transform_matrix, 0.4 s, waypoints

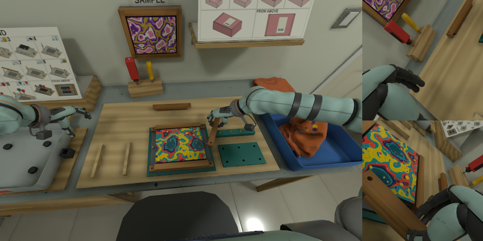R 432 -186 100, 0 0 -100, 44 90 0, 17, tips 13 23 104, 18 52 105, 4 53 105. L 424 337 167, 0 0 -100, -94 34 0, 71, tips 13 2 105, 18 -81 105, 3 -81 105. Base. Camera 124 -6 579, 58 -6 -81, -8 -100 1
right matrix: -0.900 0.436 0.002 0.432 0.436 0.900 -0.001 -0.186 -0.002 0.000 -1.000 0.100; gripper: 0.017; thumb: 0.013 0.023 0.104; index: 0.018 0.052 0.105; middle: 0.004 0.053 0.105
left matrix: -0.343 -0.939 0.001 0.424 -0.939 0.343 -0.004 0.337 0.003 -0.002 -1.000 0.167; gripper: 0.071; thumb: 0.013 0.002 0.105; index: 0.018 -0.081 0.105; middle: 0.003 -0.081 0.105
base: 0.000 0.000 0.000

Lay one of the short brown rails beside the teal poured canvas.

right matrix: -0.987 0.162 0.003 0.397 0.162 0.987 0.000 -0.161 -0.003 0.000 -1.000 0.100; gripper: 0.003; thumb: 0.014 0.038 0.100; index: 0.017 0.043 0.102; middle: 0.004 0.047 0.103
left matrix: -0.346 -0.938 0.004 0.425 -0.938 0.346 -0.008 0.338 0.006 -0.007 -1.000 0.166; index: 0.018 -0.082 0.105
